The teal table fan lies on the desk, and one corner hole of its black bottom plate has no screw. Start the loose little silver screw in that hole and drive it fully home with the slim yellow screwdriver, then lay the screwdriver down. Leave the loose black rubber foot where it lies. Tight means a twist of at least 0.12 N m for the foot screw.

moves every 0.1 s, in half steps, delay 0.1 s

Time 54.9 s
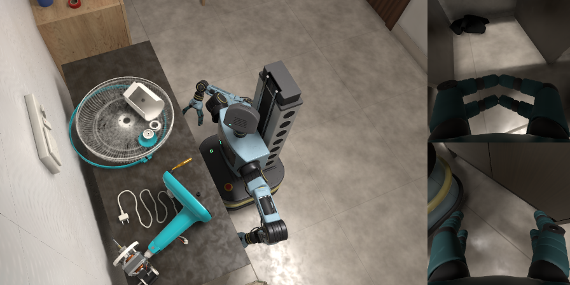C562 R489999557471577443412501547112t519434631i519566631m481566631r481434631e573967553 L545999366424565491488499599000t519506608i519493608m481492608r481508609e585908356

L547486489501488496500t500500499
L529490492
hold
hold
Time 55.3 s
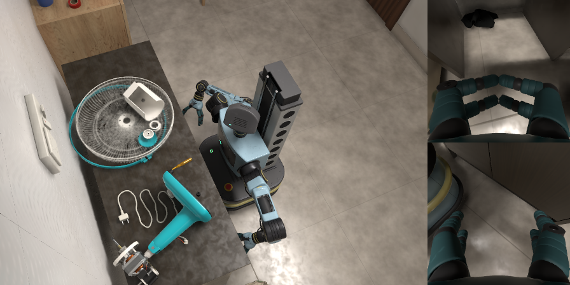C562 R489999557471577443412501547112t519434631i519566631m481566631r481434631e573967553 L552999364426566487482499598000t519507608i519493608m481492609r481508609e584906356

Lt500499500
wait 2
R500498500 L500498500
R500494500e500494500 L500494500e502494499
R500488500e500486500 L500486500e502488499
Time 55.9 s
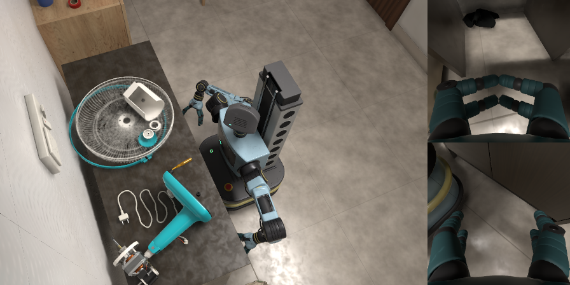C562 R489999557471577443412501547112t519434631i519566631m481566631r481434631e573967553 L552999364427566486481500598000t519507608i519493608m481492609r481508609e584906356

R500480500e500478500 L500478500e502478499
R500470500e500470500 L500470500e502470499
R500462500e500460500 L500462500e500462500
R500452500e500452500 L500452500e500454500
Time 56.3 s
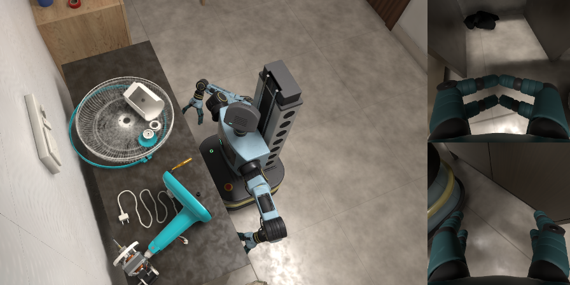C562 R489999557471577443412501547112t519434631i519566631m481566631r481434631e573963553 L552999364427566486481499598000t519507608i519493608m481492609r481508609e584901356

R500446500e500446500 L500444500e498446501
R500438500e501444502 L500436500e496438501
R500436500e501444502 L500434500e494436502
R498438501e501444502 L500436500e496438501
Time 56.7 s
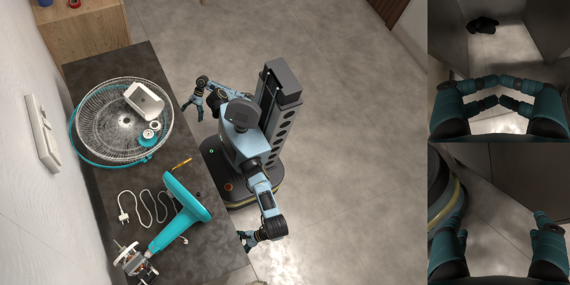C562 R489992556471577443412501547112t519434631i519566631m481566631r481434631e573954553 L553999363427567486481500598000t519507608i519493608m481492609r481508609e583892356

R498440501e501444502 L498440501e498440501
R500444500e500444500 L498442501e500444500
R500444500e500444500 L500444500e500446500
R500444500e500444500 L500444500e500446500
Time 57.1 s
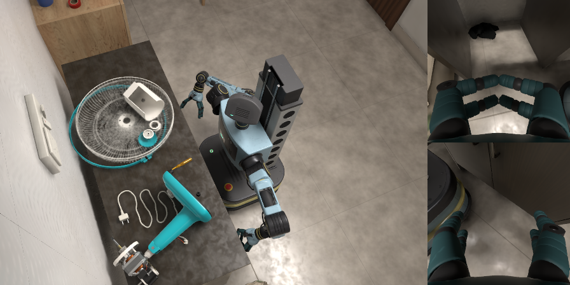C562 R489983556471577443412501547112t519434631i519566631m481566631r481434631e573945553 L552993364427567486481500598000t519507608i519493608m481492609r481508609e583882356

R500446500e500444500 L500446500e502448499
R500446500e500444500 L500444500e502446499
R500444500e500444500 L500442500e500444500
R501446502e500444500 L500444500e500444500
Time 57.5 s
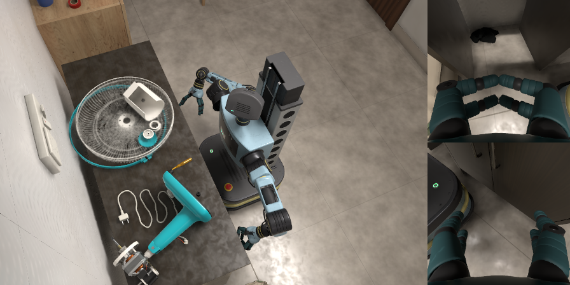C562 R489975556471577443412501547112t519434631i519566631m481566631r481434631e573938553 L552985364427566486481500598000t519507608i519493608m481492609r481508609e583876356

R501446502e500446500 L500446500e500446500
R500448500e500446500 L500448500e500448500
R500448500e500448500 L500446500e500448500
R498448501e500448500 L498446501e500448500
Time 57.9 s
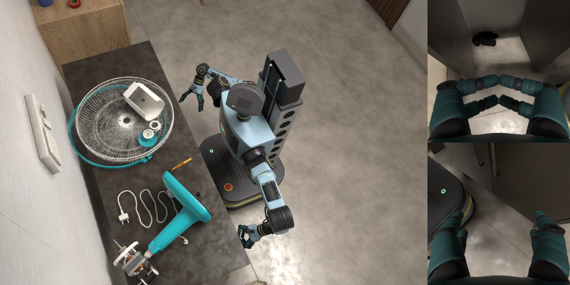C562 R489965556471577443412501547112t519434631i519566631m481566631r481434631e573927553 L553975363427566486481500598000t519507608i519493608m481492609r481508609e583865356

R498448501e500448500 L499446503e500448500
R498448501e500446500 L498446501e500448500
R500448500e500446500 L500446500e502448499
R500446500e500446500 L500446500e502446499
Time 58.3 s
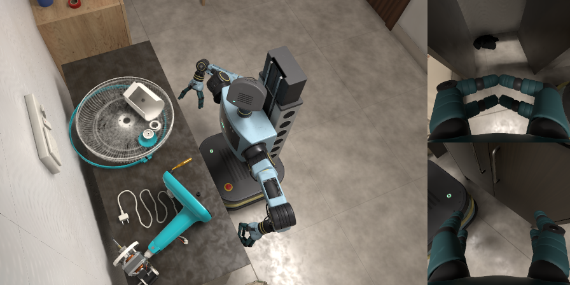C562 R489956557471577443412501547112t519434631i519566631m481566631r481434631e573919553 L552967364427566486481500598000t519507608i519493608m481492609r481508609e583856356

R500446500e500446500 L500446500e502448499
R500444500e500444500 L500444500e500444500
R500444500e500444500 L500444500e500444500
R500446500e500444500 L500444500e500446500
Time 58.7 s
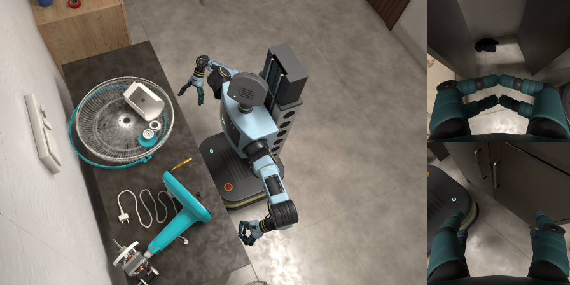C562 R489948556471577443412501547112t519434631i519566631m481566631r481434631e573910553 L552958363427566486481500598000t519507608i519493608m481492609r481508609e583847356

R500444500e500446500 L501444502e500444500
R501446502e500446500 L500444500e500446500
R501448502e500446500 L500446500e500448500
R498448501e500446500 L498446501e500446500
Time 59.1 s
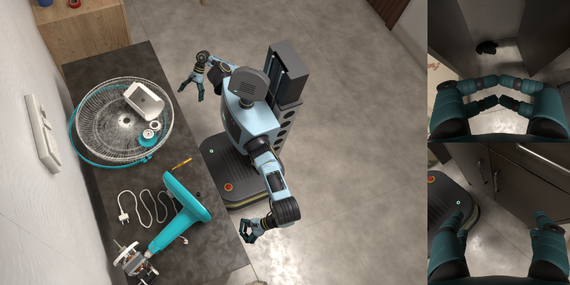C562 R489939557471577443412501547112t519434631i519566631m481566631r481434631e573901553 L553949363427566486481500598000t519507608i519493608m481492609r481508609e583838356

R498446501e500446500 L498444501e500446500
R498444501e500446500 L499444503e500444500
R500444500e500446500 L500444500e500446500
R500446500e500446500 L500446500e500448500
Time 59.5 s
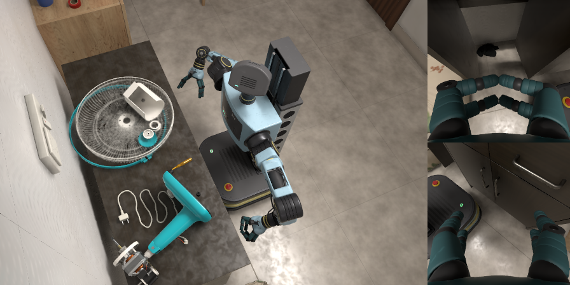C562 R489931557471577443412501547112t519434631i519566631m481566631r481434631e573894553 L552941364427567486481500598000t519507608i519493608m481492609r481508609e583832356

R500448500e500446500 L500448500e502448499
R500448500e500446500 L500448500e502448499
R500448500e500446500 L500446500e500446500
R500448500e500446500 L500446500e500448500
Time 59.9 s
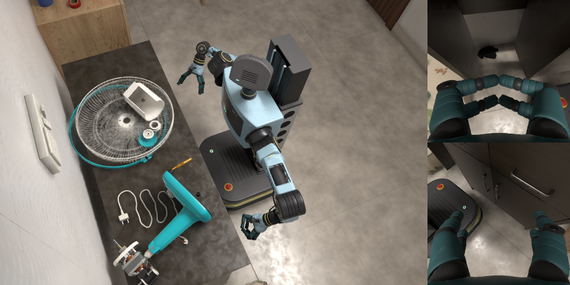C562 R489921556471577443412501547112t519434631i519566631m481566631r481434631e573883553 L552932363427566486481500598000t519507608i519493608m481492609r481508609e583821356

R501448502e500446500 L498444501e500446500
R499446503e500446500 L498446501e500446500
R499448503e499446498 L499448503e502448499
R498454501e499446498 L501452502e506454498
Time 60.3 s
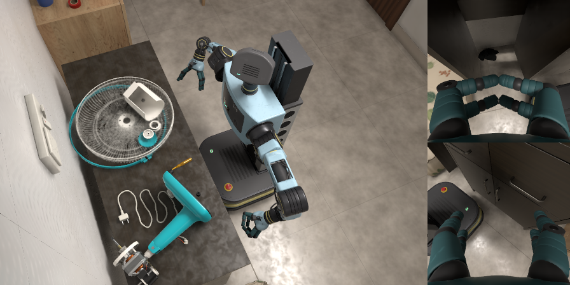C562 R489913557471577443412501547112t519434631i519566631m481566631r481434631e573875553 L552923364427566486481500598000t519507608i519493608m481492609r481508609e583812356

R500462500e499452496 L501460502e506460498
R500470500e499462498 L500468500e504470499
R500478500e499476498 L500478500e502478499
hold
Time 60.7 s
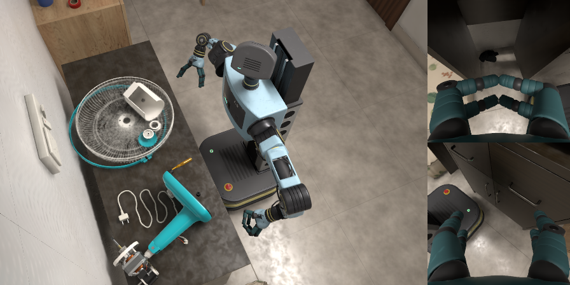C562 R489908557471577443411501547112t519434631i519566631m481566631r481434631e573869553 L552918364426566486481500598000t519507608i519493608m481492609r481508609e584808356

hold
hold
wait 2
R500494500 L498492501
R500488500e500486500 L498486501e500486500
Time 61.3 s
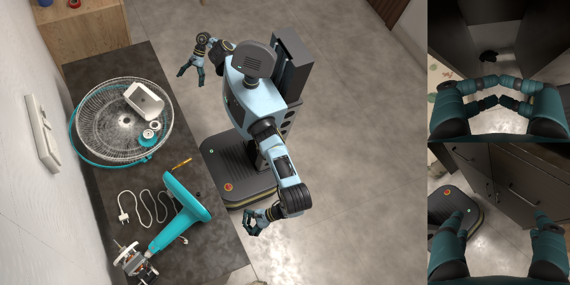C562 R489906556471577443412501547112t519434631i519566631m481566631r481434631e573867553 L552917364427566486481499598000t519507608i519493608m481492609r481508609e584806356

R498478501e500476500 L500476500e500478500
R499470503e500466500 L500468500e502470499
R499462503e500460500 L501462502e502462499
R501454502e500452500 L501452502e500454500
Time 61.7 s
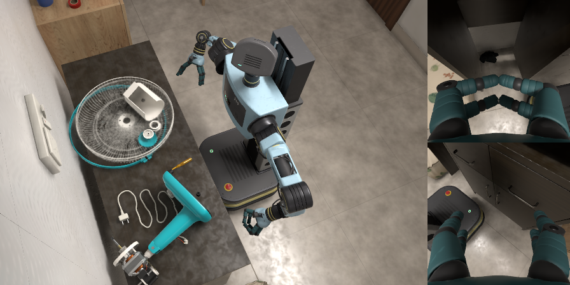C562 R489902557471577443412501547112t519434631i519566631m481566631r481434631e573863553 L552912363426566486481500598000t519507608i519493608m481492609r481508609e584802356

R500444500e500446500 L500444500e498444501
R500436500e501442502 L500436500e496436501
R500432500e501442504 L498432501e494432502
R498436501e501444502 L498436501e494436502
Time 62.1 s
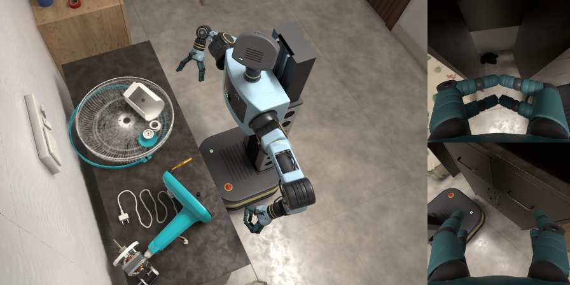C562 R489892557471577443412501547112t519434631i519566631m481566631r481434631e573854553 L553903363427567486481500598000t519507608i519493608m481492609r481508609e583792356

R498440501e501444502 L498438501e496440501
R498444501e500444500 L500442500e498444501
R500444500e500444500 L500442500e500444500
R500448500e500444500 L500446500e502448499
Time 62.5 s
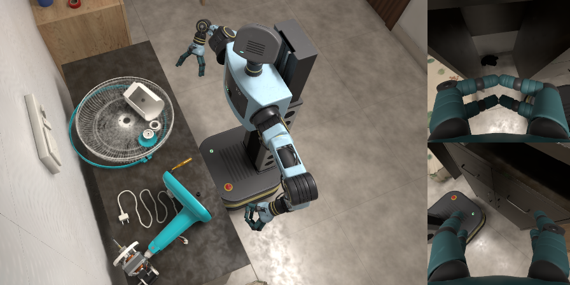C562 R489883557471577443412501547112t519434631i519566631m481566631r481434631e573845553 L553893364427567486481499598000t519507608i519493608m481492609r481508609e583782356

R500446500e500444500 L498446501e502446499
R500444500e500444500 L498444501e500444500
R499444503e500444500 L498444501e500444500
R499442503e500444500 L501442502e500442500
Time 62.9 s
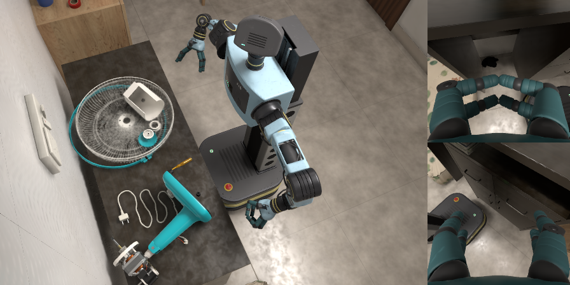C562 R489874556471577443412501547112t519434631i519566631m481566631r481434631e573836553 L552884363427567486481500598000t519507608i519493608m481492609r481508609e583773356

R499446503e500444500 L501444502e500444500
R500446500e500444500 L501444502e500446500
R500448500e500446500 L500446500e502446499
R500448500e499446498 L498446501e502448499
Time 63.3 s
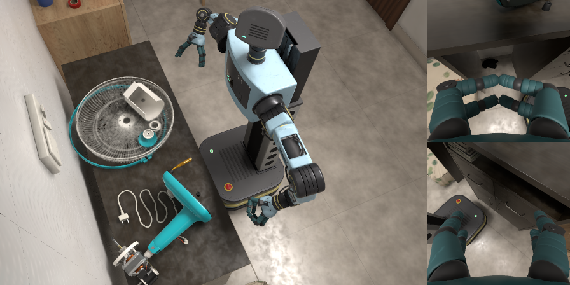C562 R489865557471577443412501547112t519434631i519566631m481566631r481434631e573827553 L553875364427566486481500598000t519507608i519493608m481492609r481508609e583764356

R500444500e500444500 L498444501e500444500
R498444501e500444500 L498442501e500444500
R498440501e500442500 L500440500e498442501
R498442501e500442500 L500442500e500442500
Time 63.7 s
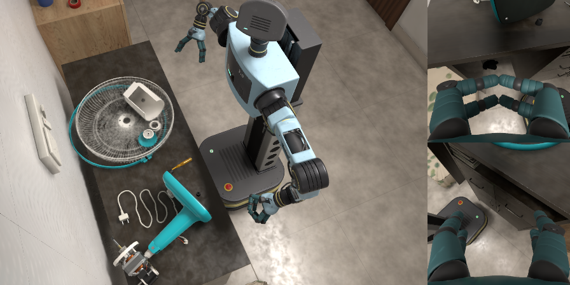C562 R489856556471577443412501547112t519434631i519566631m481566631r481434631e573818553 L552866364427566486481499598000t519507608i519493608m481492609r481508609e583755356

R501442502e500442500 L500440500e500442500
R501444502e500444500 L500444500e500444500
R501446502e500446500 L499444503e500446500
R498446501e500446500 L499444503e500446500
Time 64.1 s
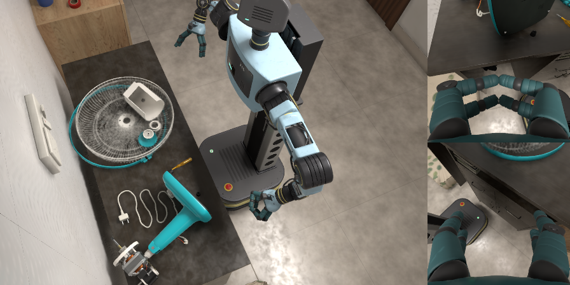C562 R489848557471577443412501547112t519434631i519566631m481566631r481434631e573811553 L553858363427567486481500598000t519507608i519493608m481492609r481508609e583748356

R498444501e500444500 L499442503e500444500
R498442501e500442500 L500442500e500442500
R500442500e500442500 L500442500e500442500
R500444500e500444500 L500444500e500444500
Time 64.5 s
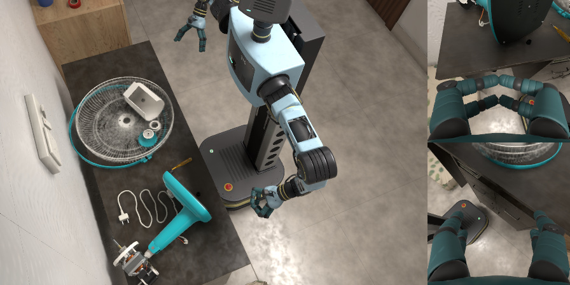C562 R489837557471577443412501547112t519434631i519566631m481566631r481434631e573800553 L553848364427566486481500598000t519507608i519493608m481492609r481508609e583737356

R500446500e500446500 L498446501e500446500
R498448501e500446500 L498446501e500448500
R499448503e500446500 L498446501e502446499
R499446503e500444500 L500444500e500444500
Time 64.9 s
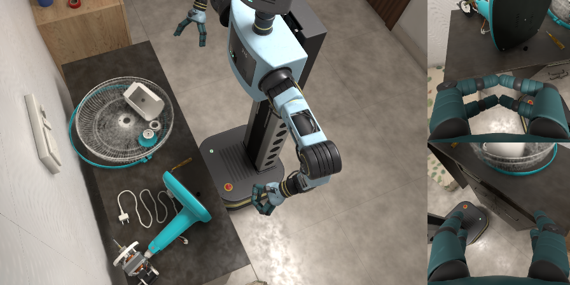C562 R489830556471577443412501547112t519434631i519566631m481566631r481434631e573793553 L552840363427566486481499598000t519507608i519493608m481492609r481508609e583730356

R501444502e500444500 L501444502e500444500
R500446500e500444500 L501444502e500446500
R500446500e500444500 L499444503e500446500
R498448501e499446498 L498448501e502448499
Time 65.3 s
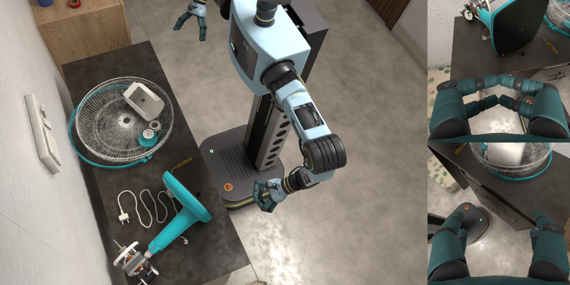C562 R489820556471577443412501547112t519434631i519566631m481566631r481434631e573782553 L553830364427566486481500598000t519507608i519493608m481492609r481508609e583719356

R498454501e499446498 L498452501e506452498
R498462501e499452496 L500460500e508460497
R500470500e499462498 L500468500e506470498
R501478502e499476498 L500478500e502478499
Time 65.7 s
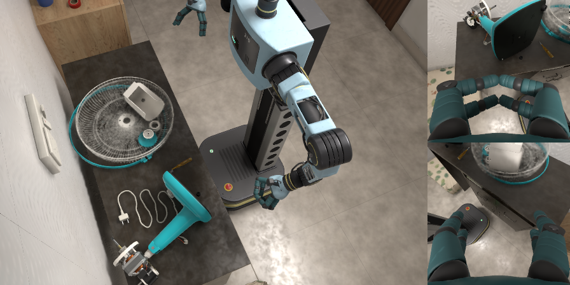C562 R489813556471577443411501547112t519434631i519566631m481566631r481434631e573774553 L553823363426566486481500598000t519507608i519493608m481492609r481508609e584713356

Re500488500
L499494503
hold
hold
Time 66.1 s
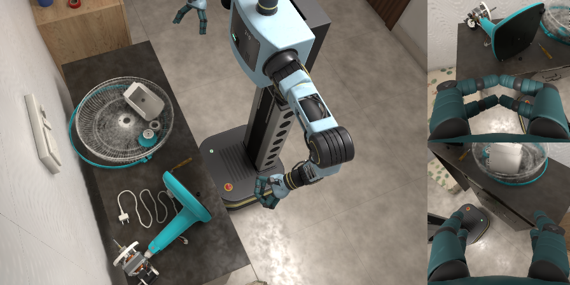C562 R489812556471577443412501547112t519434631i519566631m481566631r481434631e573772553 L553822364427566486481500598000t519507608i519493608m481492609r481508609e584711356

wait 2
Le519496506
L500498500e534494511
Le551492518
Le556494520
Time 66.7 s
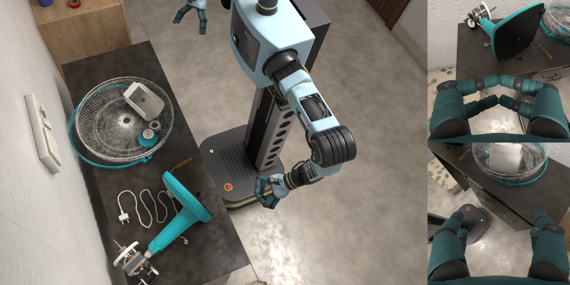C562 R489812556471577443412501547112t519434631i519566631m481566631r481434631e573772553 L553822363427567486481500598000t519507608i519493608m481492609r481508609e586711357

Le559496523
Le557496524
R498500501 Le556500527
Le557500528
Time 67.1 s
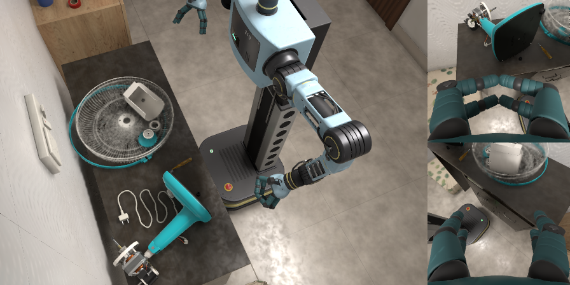C562 R489812557471577443412501547112t519434631i519566631m481566631r481434631e573772553 L553822363427566486481500598000t519507608i519493608m481492609r481508609e598710361

Le556502531
Le556502533
Le558508537
Le562510542
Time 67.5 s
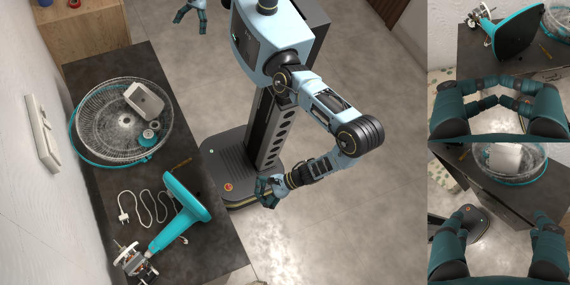C562 R489811556471577443412501547112t519434631i519566631m481566631r481434631e573772553 L553822363427566486481500598000t519507608i519493608m481492609r481508609e607710366

Le564516547
Le563516550
Le562522554
Le558524556
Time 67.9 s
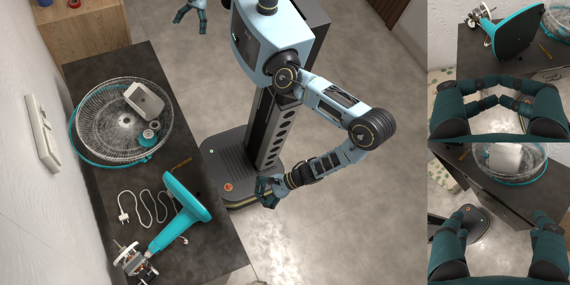C562 R489811557471577443412501547112t519434631i519566631m481566631r481434631e573772553 L553822363427566486481500598000t519507608i519493608m481492609r481508609e617713373

L496500499499498498500e547524547
L492504494501496496500e530520530
L485510488502494493500e519520517
L480514480505492490500e515526512
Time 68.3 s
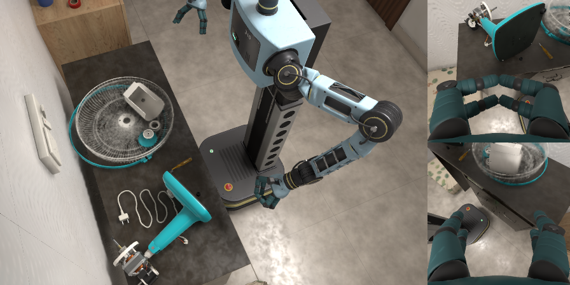C562 R489811557471577443412501547112t519434631i519566631m481566631r481434631e573772553 L552822363427567485480500598000t519507608i519493608m481492609r481508609e623717379

L475520473505490485500e523548524
L471522466507488483500e542580553
L466526463508486480500e549616576
L459530464510484480500e533636567
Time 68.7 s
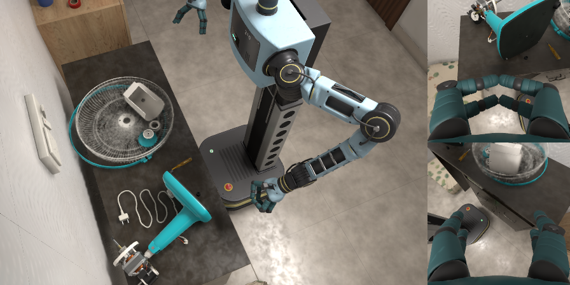C562 R489811556471577443412501547112t519434631i519566631m481566631r481434631e573772553 L549826358434573483474500597000t519507608i519493608m481492609r481508609e629727385

L457534458510482475500e506626534
L455536450510480473500e478602491
L455536446509478471500e457558445
L455536446507478472500e431502395
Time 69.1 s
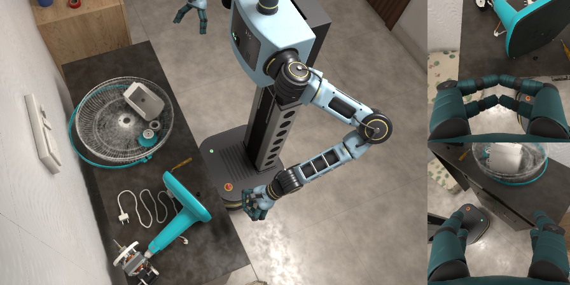C562 R489811557471577443412501547112t519434631i519566631m481566631r481434631e573772553 L542832352445582482465498594000t519507608i519493608m481492609r481508609e628745387

L455538446508480474500e399456360
L454544449508480474500e371442353
L450554450512482474500e345444364
L448564449514482474500
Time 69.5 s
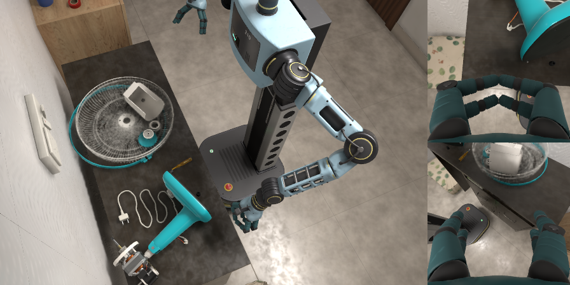C562 R489811556471577443412501547112t519434631i519566631m481566631r481434631e573772553 L535839343460590481455499589000t519507608i519493608m481492609r481508609e609738365

L447570447514482474500
L445576447514482474500e314500439
L443576448513482476500e333524467
L444576452513484478500e355552488
